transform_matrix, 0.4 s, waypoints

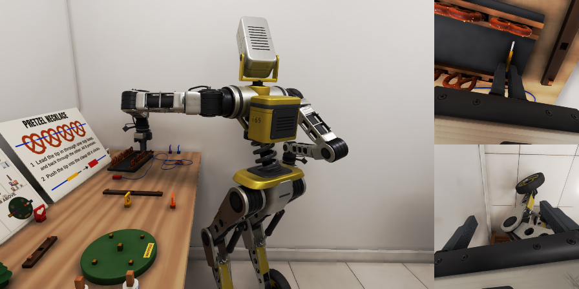R 80 -302 661, 0 -2 -100, -96 30 0, 110. L 506 343 805, 0 0 -100, 78 -62 0, 7. Base. Camera -709 678 1208, 80 -53 -27, -54 -84 4
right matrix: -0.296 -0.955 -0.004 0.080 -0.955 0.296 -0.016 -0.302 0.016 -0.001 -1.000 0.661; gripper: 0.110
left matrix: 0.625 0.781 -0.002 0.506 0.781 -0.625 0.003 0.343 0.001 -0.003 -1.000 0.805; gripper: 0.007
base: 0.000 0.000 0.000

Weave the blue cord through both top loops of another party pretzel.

right matrix: -0.296 -0.955 -0.004 0.080 -0.955 0.296 -0.015 -0.303 0.016 -0.001 -1.000 0.661
left matrix: 0.625 0.781 -0.001 0.503 0.781 -0.625 0.002 0.343 0.001 -0.002 -1.000 0.822; gripper: 0.000
